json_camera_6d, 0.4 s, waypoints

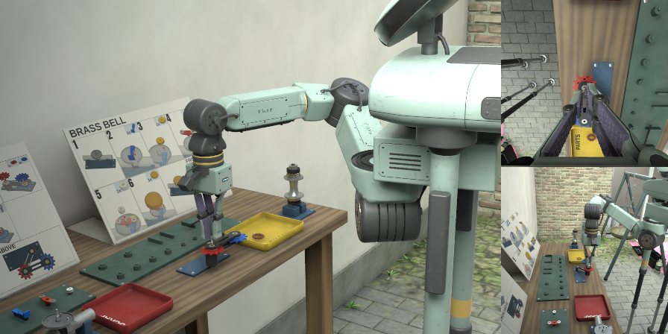R -79 134 1509, 5 95 31, -79 -15 59, 7. Camera 675, -4 -95 -30
{"arm": {"position": [-0.079, 0.134, 1.509], "rotation": [-0.606, 0.271, -0.748, -0.794, -0.149, 0.589], "gripper": 0.007}}

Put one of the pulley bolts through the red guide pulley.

{"arm": {"position": [-0.080, 0.136, 1.509], "rotation": [-0.613, 0.267, -0.744, -0.789, -0.154, 0.595], "gripper": 0.000}}
